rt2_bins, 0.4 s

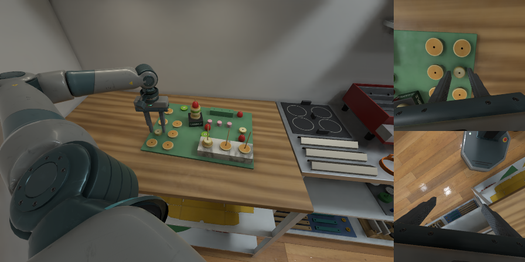R 463 -241 238, 0 0 -100, 0 100 0, 128. L 366 602 38, 0 0 -100, -72 69 0, 46. Base. Head 47 44. Camera 110 61 580, 49 53 -70, 73 -68 0

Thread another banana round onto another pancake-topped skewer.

0 128 128 128 128 128 128 0 128 127 122 128 128 128 163 128 128 128 128 128
